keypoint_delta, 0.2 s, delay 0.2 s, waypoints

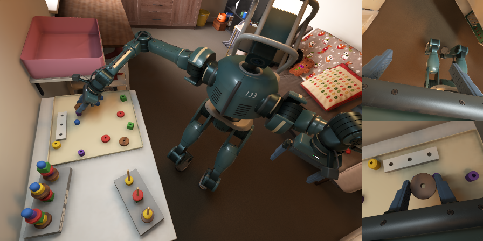R -374 680 595, -61 77 -19, -31 -1 95, 46. L 438 458 245, 0 100 0, -81 0 58, 110. Base. Camera 778, 13 76 64, 98 -17 0

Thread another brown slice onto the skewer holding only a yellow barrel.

R569480443501499504503501484 L500500500 B500500500
